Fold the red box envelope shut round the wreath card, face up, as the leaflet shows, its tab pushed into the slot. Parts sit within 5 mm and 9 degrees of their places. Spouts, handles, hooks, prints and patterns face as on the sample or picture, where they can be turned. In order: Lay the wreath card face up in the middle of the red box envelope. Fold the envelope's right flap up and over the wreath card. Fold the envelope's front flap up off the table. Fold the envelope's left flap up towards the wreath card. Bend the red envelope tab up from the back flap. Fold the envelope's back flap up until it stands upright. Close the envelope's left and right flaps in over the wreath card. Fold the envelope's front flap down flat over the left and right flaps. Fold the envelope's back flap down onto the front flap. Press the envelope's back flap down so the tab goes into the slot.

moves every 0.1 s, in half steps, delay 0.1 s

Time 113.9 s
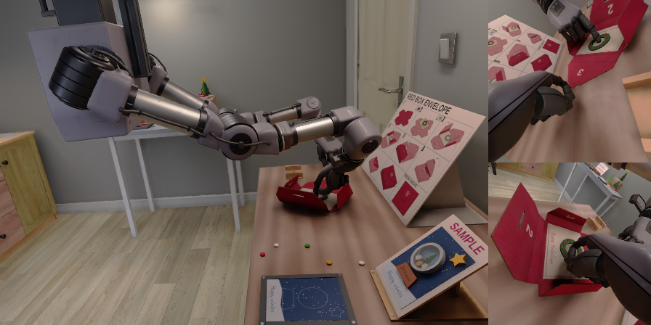C519 R554608466500600492457507590000t533578595i527611620m505540564r489538558l473536555e489548441 L566610526507600495461507592000t533422594i526395623m505460564r489463559l473464555e478559535

L485502484
L489502486i501492497
L490504488i501491497
Li501491497
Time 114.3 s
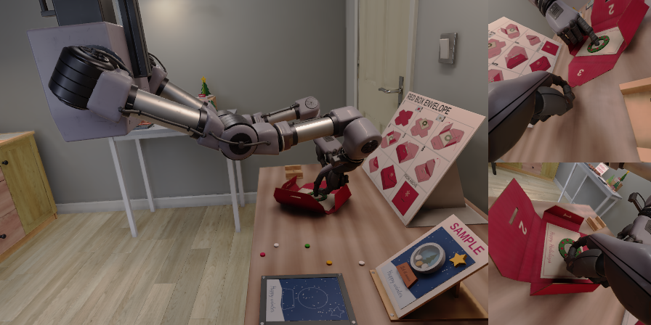C519 R554608466500600492457507590000t533578595i527611620m505540564r489538558l473536555e489548441 L565609524507600495462507592000t533422594i526392622m505460564r489463559l473464555e477560534

Ri499487505 Li501492497
Li500499499
Li500503501
Ri499486505
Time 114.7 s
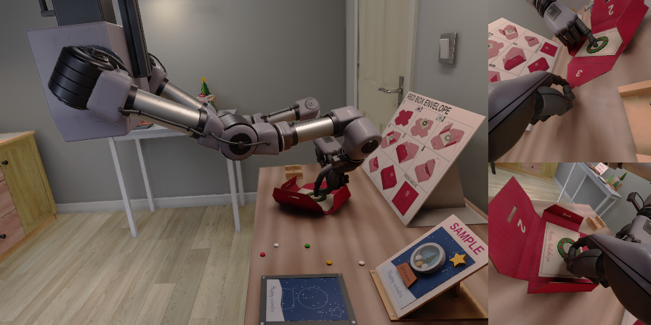C519 R554608466500600492458507590000t533578595i527612621m505540564r489538558l473536555e489548441 L564610523506600495463507593000t533422594i527386620m505460564r489463559l473464555e476561533

Ri499485505 Li500505502
hold
Ri499486504 L497500503
Li500501500
hold
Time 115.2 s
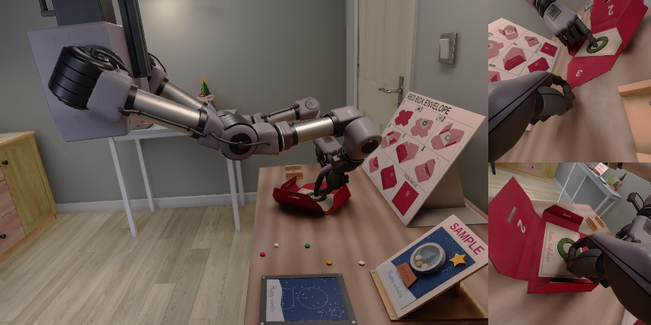C519 R554608466500600492458507590000t533578595i527611621m505540564r489538558l473536555e489548441 L564610523506600495463507593000t533422594i526390622m505460564r489463559l473464555e476561534

Ri499486504
Ri499485504
R493524501 L498502504
R493520503 L503500510
R492516506i499485504 L507496515
R493512508 L510494515
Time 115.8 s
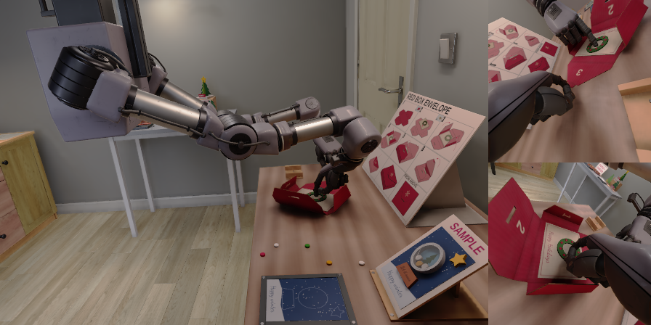C519 R553608467500600492458507590000t533578595i526609622m505540564r489538558l473536555e489548442 L565610525506600495463507593000t533422594i526390621m505460564r489463559l473464555e478559535

R495508509i499488503 L506496511
R496506511
R496498511
R498488507i499493502
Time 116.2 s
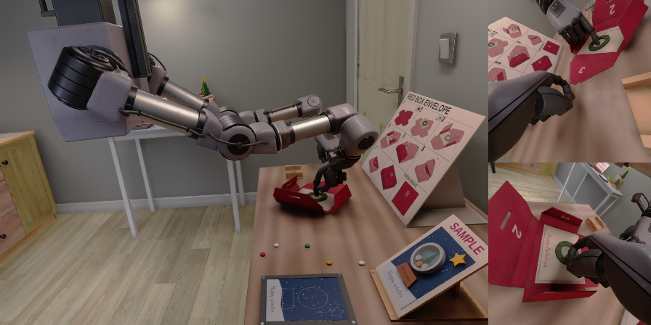C519 R553607469501599490458509590000t533578595i526602624m505540564r489538558l473536555e488548443 L566609527506600495463507593000t533422594i526390621m505460564r489463559l473464555e479557536

R498478504i500498500 L500502500
R500472503i501509498
R504480505502508499500i501511497
R508492509506518501500i501511497
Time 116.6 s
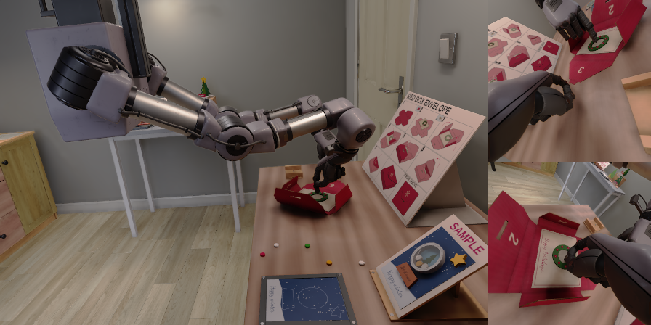C519 R553602470502599488459512590000t533578595i525601624m505540564r489538558l473536555e486549445 L566609527506600495463507593000t533422594i526390621m505460564r489463559l473464555e479557536

R510500512508526501500i501507498
R511506517510530502500
R512508518510532502500
R513510516511534501500
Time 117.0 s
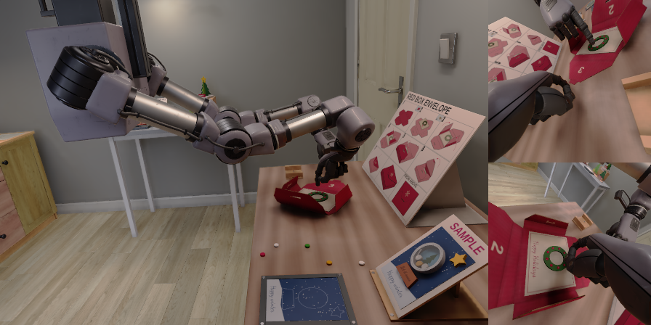C519 R555603473499600493477506597000t533578595i526610621m505540564r489538558l473536555e485552444 L566609527506600495463507593000t533422594i526390621m505460564r489463559l473464555e479557536

R513508516511534501500
R511510517511534501500
R512510518510530500500
R511516517508524501500
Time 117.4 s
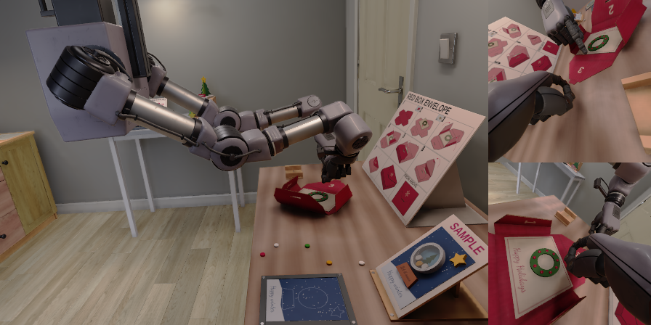C519 R557604476497600501499499600000t533578595i526610621m505540564r489538558l473536555e483555443 L566609527506600495463507593000t533422594i526390621m505460564r489463559l473464555e479557536

R513518516506514501500
R513522513
R509520508502502499500
R503518503
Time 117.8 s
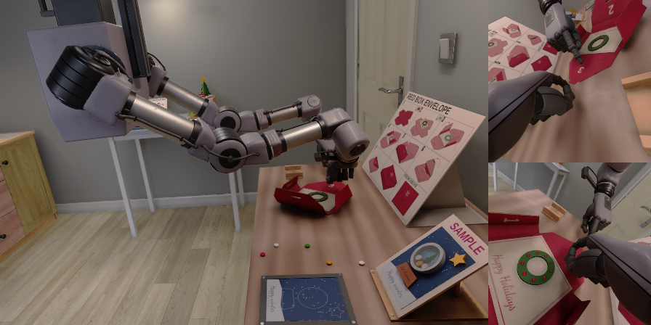C519 R559608480496600505511495599000t533578595i526610621m505540564r489538558l473536555e483555443 L566609527506600495463507593000t533422594i526390621m505460564r489463559l473464555e479557536

R498514501
R500510500
R502508499
R501510494
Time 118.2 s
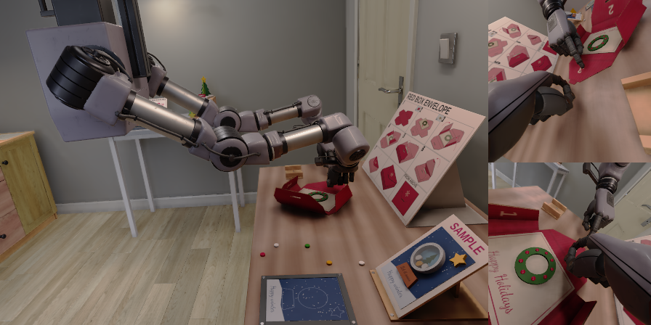C519 R560611480497600506511494599000t533578595i526610621m505540564r489538558l473536555e483555443 L566609527506600495463507593000t533422594i526390621m505460564r489463559l473464555e479557536

R498514491
R498518491i500497501
R498522491
R497524490
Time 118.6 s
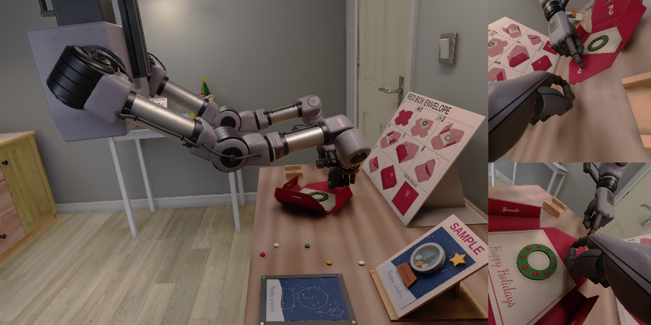C519 R560612479497600508511493599000t533578595i527616619m505540564r489538558l473536555e484555441 L566609527506600495463507593000t533422594i526390621m505460564r489463559l473464555e479557536

R495522491i499493503
hold
R495518497i499489505
Ri499488505
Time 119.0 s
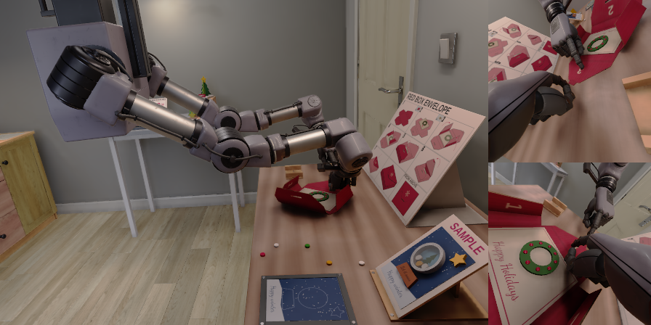C519 R561613478497600509511491599000t533578595i528620617m505540564r489538558l473536555e484555441 L566609527506600495463507593000t533422594i526390621m505460564r489463559l473464555e479557536

Ri499486506
Ri498485506
Ri498483507
Ri498482507 L500500497
Ri498481507
Ri498481507
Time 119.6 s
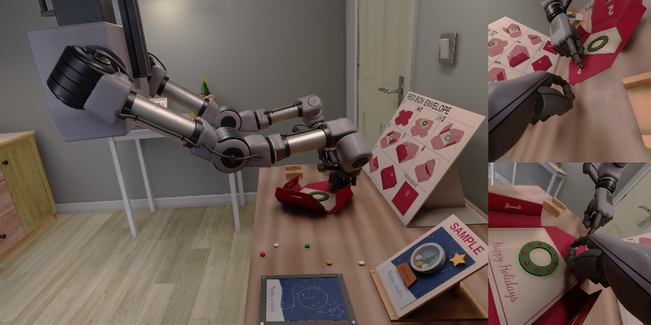C519 R561613479497599510511490599000t533578595i527618617m505540564r489538558l473536555e484555441 L567609527506600495463507593000t533422594i526390621m505460564r489463559l473464555e479557536

Ri498480507
Ri498479507
Ri498478508 L499502498
R492520493i498477508 L503506495
R492522493 L505512491
R492524493i497475507 L505514491
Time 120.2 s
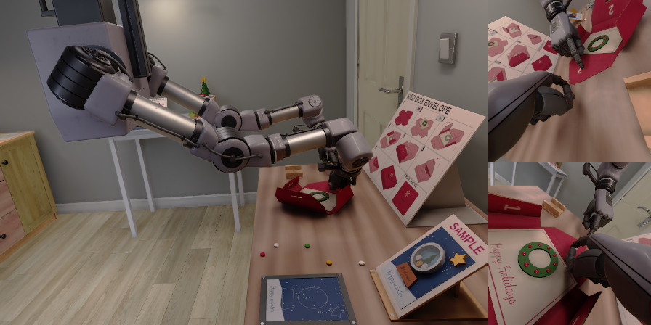C519 R561612479498599510511490599000t533578595i527616619m505540564r489538558l473536555e484555441 L567609526506600495463507593000t533422594i526390621m505460564r489463559l473464555e480556535

R492526493i497474507 L502514493
R491526495i497473507
R491528495i497472507
Ri497472507
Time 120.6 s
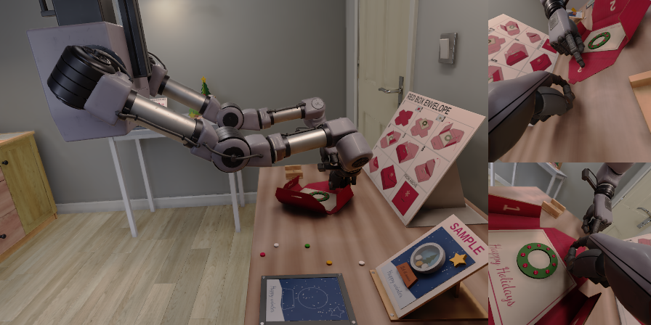C519 R561612480498599511511489599000t533578595i527613620m505540564r489538558l473536555e484555441 L568611525506600495463507593000t533422594i526390621m505460564r489463559l473464555e482554535

Ri497472507
Ri497472506
Ri497472506
Ri497472506
Ri497472506 L493504498
L490504498i500501501
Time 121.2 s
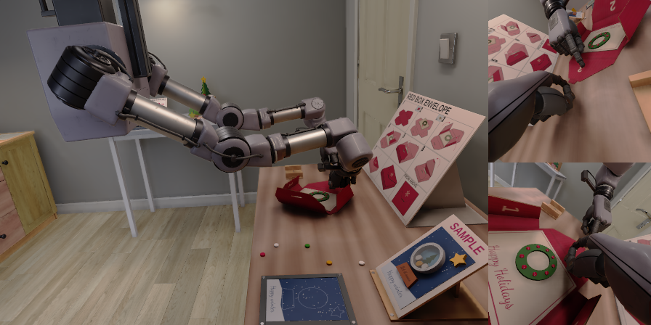C519 R561612480498599512510488599000t533578595i527611621m505540564r489538558l473536555e484555441 L568611525506600495463507593000t533422594i527389621m505460564r489463559l473464555e482554535

Ri497471506 L488504494
L488504492i500502501
L488504489i500501500
Ri497471505 L488504489
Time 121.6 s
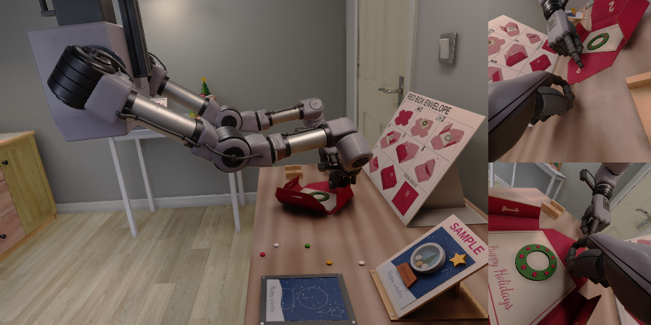C519 R561612480498599512510488599000t533578595i527611621m505540564r489538558l473536555e484555441 L567611524507600495463507593000t533422594i527389621m505460564r489463559l473464555e479557534

L490504490i500501500
L488504492
L489502493
L491502495
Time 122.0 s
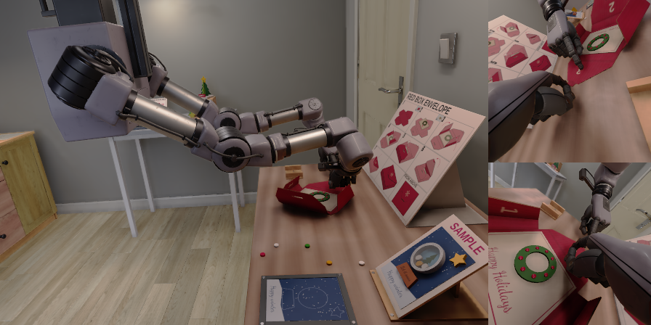C519 R561612481498599513510488599000t533578595i526609622m505540564r489538558l473536555e484555441 L567611524507600495462507592000t533422594i526391622m505460564r489463559l473464555e479558533

L491500495
Ri497474505 L491498495i500498499
L488498492
L486500489i500497499
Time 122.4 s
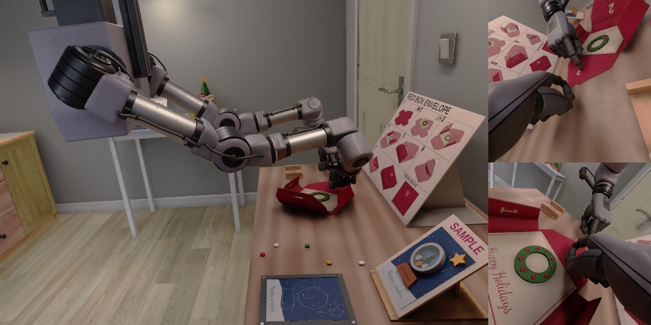C519 R561612481498599513510488599000t533578595i526609622m505540564r489538558l473536555e484555440 L566610523507600495462507592000t533422594i526392622m505460564r489463559l473464555e478558533

Ri498475505 L484502487
L483504485
L483508485i500496499
Ri498476505 L490504488
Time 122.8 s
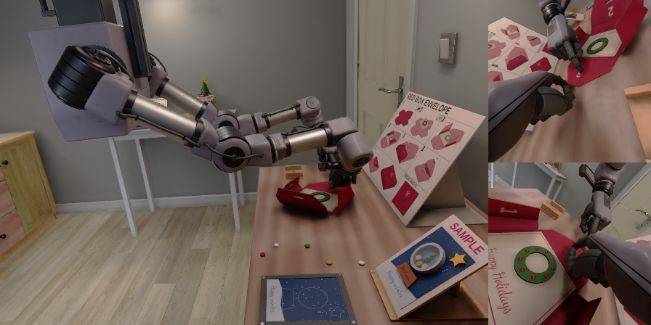C519 R561612480498599513510488599000t533578595i526609622m505540564r489538558l473536555e484555440 L565609522506600495462507592000t533422594i526391622m505460564r489463559l473464555e477560532

hold
hold
Li500498499
Ri498476505 Li500498499
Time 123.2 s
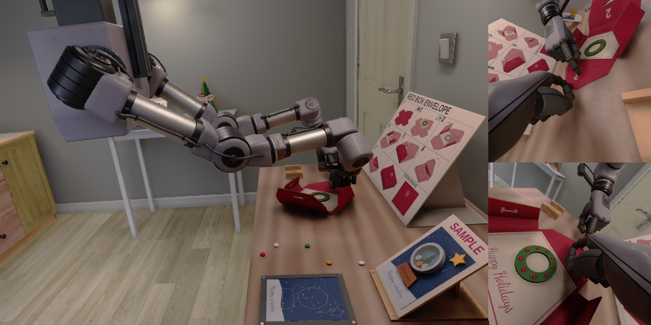C519 R561612480498599513510488599000t533578595i526610622m505540564r489538558l473536555e484555440 L564610521506600495463507593000t533422594i526389621m505460564r489463559l473464555e476561532

hold
hold
L493504498
Li500500499
Li500501500
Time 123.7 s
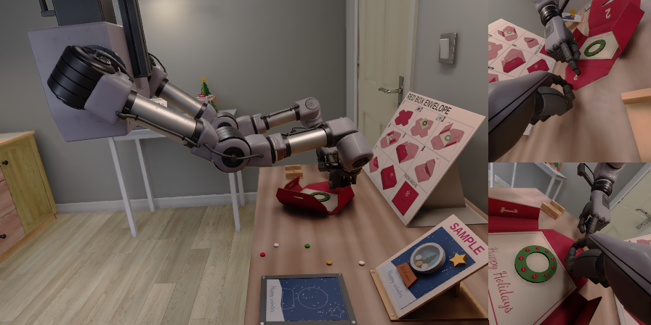C519 R561612480498599513510488599000t533578595i526610622m505540564r489538558l473536555e484555440 L564610521506600495463507593000t533422594i527388621m505460564r489463559l473464555e476561532

hold
hold
Ri498477504
L496504498i500502501
L496506495
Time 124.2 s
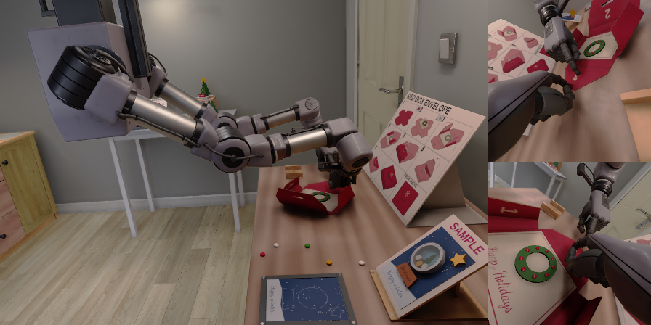C519 R561612480498599512510488599000t533578595i526610621m505540564r489538558l473536555e484555440 L564610520506600495463507593000t533422594i527388620m505460564r489463559l473464555e476561532

L495508494
Ri498476505 L496508495i500502501
L496508498
hold
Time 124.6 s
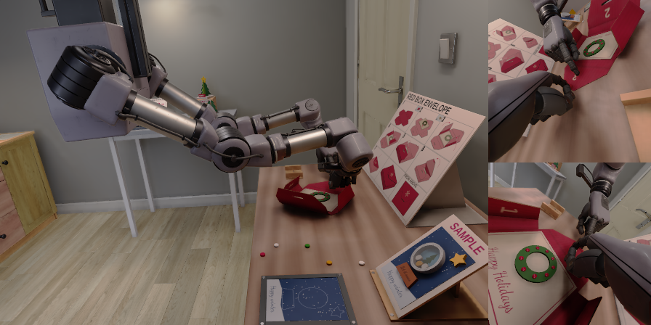C519 R561612480498599512510488599000t533578595i526610621m505540564r489538558l473536555e484555440 L564610520506600495463507593000t533422594i526390621m505460564r489463559l473464555e476561531

R489528493 L497502503
R491522495 L499496506
R490518498 L505492509i500502501
R490512500 L507494512
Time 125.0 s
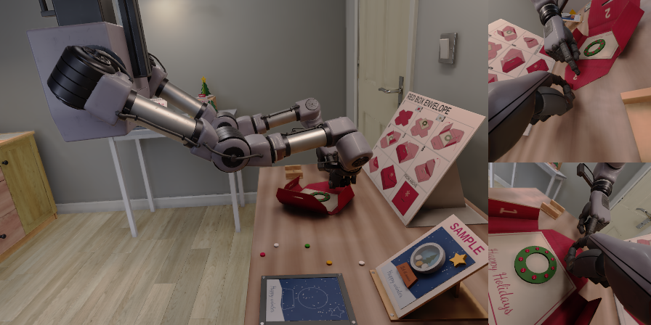C519 R561612480497599512511489599000t533578595i526608622m505540564r489538558l473536555e484555441 L564610521506600495463507593000t533422594i526390621m505460564r489463559l473464555e476561532

R490510500 L509500511i500499500
R490508503i498482504 L505506506
R491500505 L498510501
R491490502i499490502
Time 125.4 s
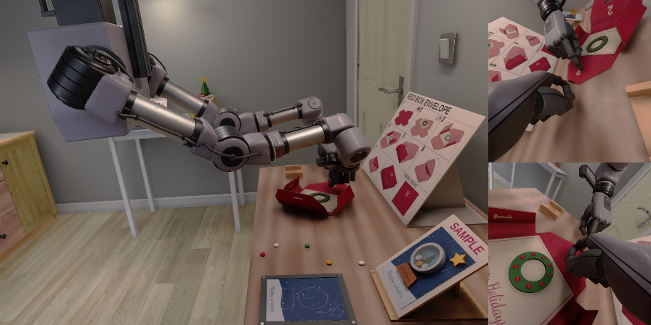C519 R560610482497600509511491599000t533578595i525595625m505540564r489538558l473536555e483555443 L566610523506600495463507593000t533422594i526390622m505460564r489463559l473464555e479558533

R494482499 L497502500
R497476500i500504499
R499476496494494499500i502516497
R494482487494486499500i502518496
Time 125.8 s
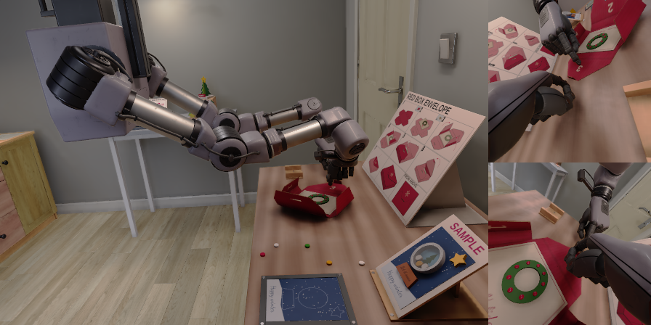C519 R559605481497600505510495599000t533578595i525596625m505540564r489538558l473536555e483555444 L566610523506600495463507593000t533422594i526390622m505460564r489463559l473464555e479558533

R491488479492478499500i501514496
R489492470489470499500
R489494468489468499500i500503499
R488496466489466499500
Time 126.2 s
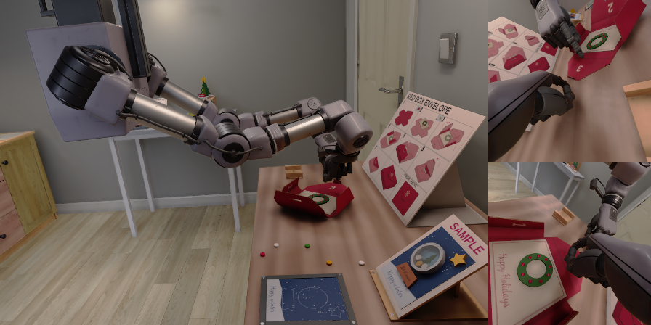C519 R558603476498600499493501600000t533578595i526609622m505540564r489538558l473536555e484553444 L566610523506600495463507593000t533422594i526390622m505460564r489463559l473464555e479558533

R486496467489468499500
R488494469490468500500
R489498470490470500500
R490500475492474499500
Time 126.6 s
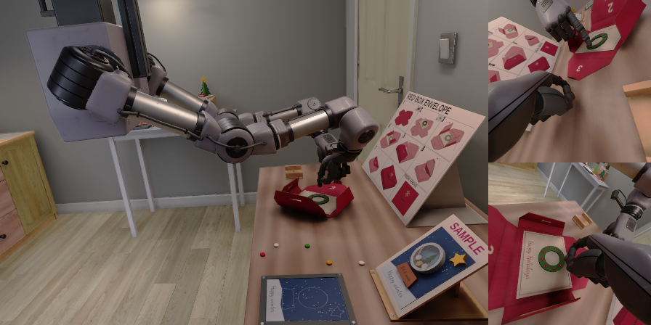C519 R555602468500600490467509594000t533578595i526610622m505540564r489538558l473536555e488549443 L566610523506600495463507593000t533422594i526390622m505460564r489463559l473464555e479558533

R490508482494480499500
R495516491497490500500
R497516497
R500510500
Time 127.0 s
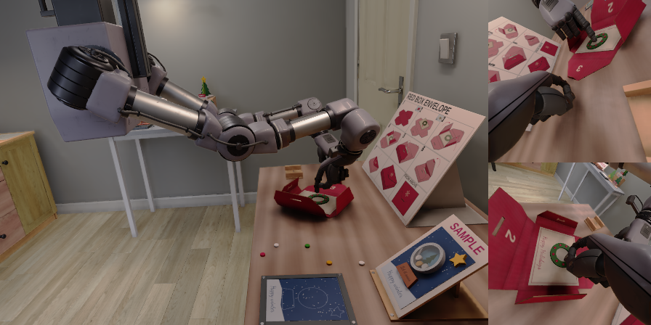C519 R554604466502599488459512590000t533578595i526610622m505540564r489538558l473536555e488549442 L566610523506600495463507593000t533422594i526390622m505460564r489463559l473464555e479558533

hold
hold
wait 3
L504500502
hold
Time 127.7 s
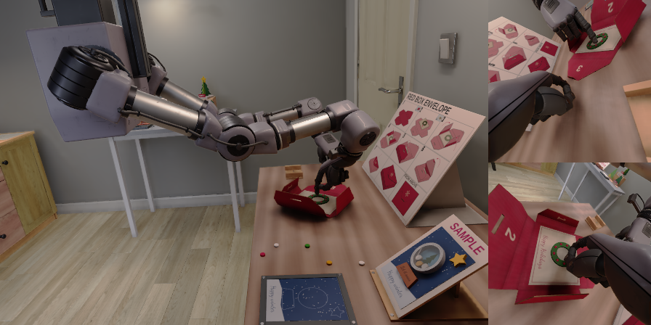C519 R554605466502599488459512590000t533578595i526610622m505540564r489538558l473536555e488549442 L566610523506600495463507593000t533422594i526390622m505460564r489463559l473464555e479558533

hold
L500500500
hold
R499500498 L500498500
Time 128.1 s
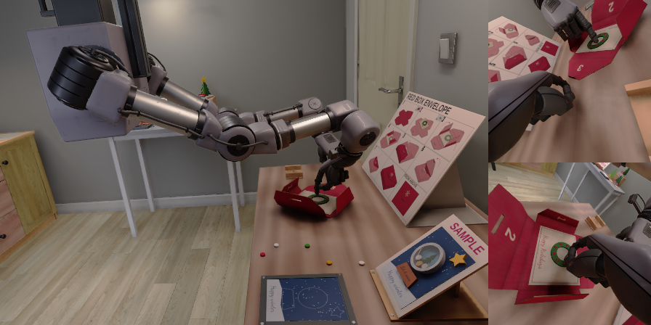C519 R554605466502599488459512590000t533578595i526610622m505540564r489538558l473536555e488549442 L566610523506600495463507593000t533422594i526390622m505460564r489463559l473464555e479557533

R499500493 L501490494
R499502483 L499482486
R500502477 L488480469
R500502474 L475484456
